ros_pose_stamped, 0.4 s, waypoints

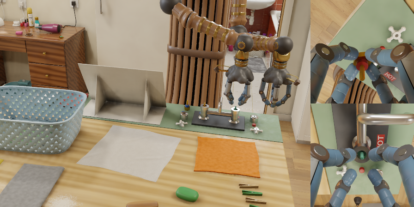R 503 337 130, -1 -1 -100, -78 62 0, 37, tips 0 -28 179, 28 0 179, 0 28 179, -28 0 179. L 471 507 132, 0 0 -100, 100 8 0, 22, tips 0 20 178, 22 0 178, 0 -21 179, -22 0 179. Base. Camera 2168 462 899, -85 -27 -44, -32 95 2
right_pose: {position: {x: 0.5033, y: 0.3373, z: 0.1304}, orientation: {x: 0.433, y: -0.901, z: 0.002, w: 0.005}}
right_gripper: {position: 0.0366}
right_thumb: {thumb_x: 0.0000, thumb_y: -0.0282, thumb_z: 0.1787}
right_index: {index_x: 0.0279, index_y: 0.0000, index_z: 0.1788}
right_middle: {middle_x: -0.0002, middle_y: 0.0280, middle_z: 0.1789}
right_ring: {ring_x: -0.0278, ring_y: 0.0000, ring_z: 0.1789}
left_pose: {position: {x: 0.4708, y: 0.5070, z: 0.1323}, orientation: {x: 0.678, y: 0.735, z: -0.001, w: 0.000}}
left_gripper: {position: 0.0217}
left_thumb: {thumb_x: 0.0000, thumb_y: 0.0204, thumb_z: 0.1779}
left_index: {index_x: 0.0223, index_y: 0.0000, index_z: 0.1781}
left_middle: {middle_x: 0.0004, middle_y: -0.0209, middle_z: 0.1787}
left_ring: {ring_x: -0.0220, ring_y: 0.0000, ring_z: 0.1785}
base: {forward: 0.0000, left: 0.0000, turn_left: 0.000}

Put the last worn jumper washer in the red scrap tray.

right_pose: {position: {x: 0.5039, y: 0.3402, z: 0.1277}, orientation: {x: 0.433, y: -0.901, z: 0.000, w: 0.000}}
right_gripper: {position: 0.0373}
right_thumb: {thumb_x: 0.0000, thumb_y: -0.0283, thumb_z: 0.1787}
right_index: {index_x: 0.0289, index_y: 0.0000, index_z: 0.1787}
right_middle: {middle_x: -0.0003, middle_y: 0.0286, middle_z: 0.1792}
right_ring: {ring_x: -0.0279, ring_y: 0.0000, ring_z: 0.1788}
left_pose: {position: {x: 0.4712, y: 0.5065, z: 0.1328}, orientation: {x: 0.679, y: 0.734, z: -0.001, w: 0.001}}
left_gripper: {position: 0.0070}
left_thumb: {thumb_x: 0.0000, thumb_y: 0.0040, thumb_z: 0.1685}
left_index: {index_x: -0.0016, index_y: 0.0009, index_z: 0.1640}
left_middle: {middle_x: -0.0055, middle_y: 0.0041, middle_z: 0.1637}
left_ring: {ring_x: 0.0030, ring_y: -0.0031, ring_z: 0.1636}
